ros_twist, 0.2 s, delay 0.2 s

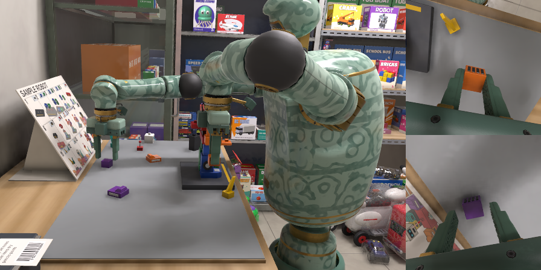R 655 -98 48, 0 0 -100, -97 26 0, 48. L 341 179 141, 0 1 -100, -3 100 1, 27. Base. Camera 436 1020 416, -7 -97 -25, -100 6 5

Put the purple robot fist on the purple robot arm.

right_twist: {linear: {x: 0.003, y: -0.002, z: -0.032}, angular: {x: 0.00, y: 0.00, z: 0.00}}
right_gripper: {position: 0.008}
left_twist: {linear: {x: 0.000, y: 0.000, z: 0.000}, angular: {x: 0.00, y: 0.00, z: 0.00}}
left_gripper: {position: 0.000}
cmd_vel: {linear: {x: 0.000, y: 0.000}, angular: {z: 0.00}}
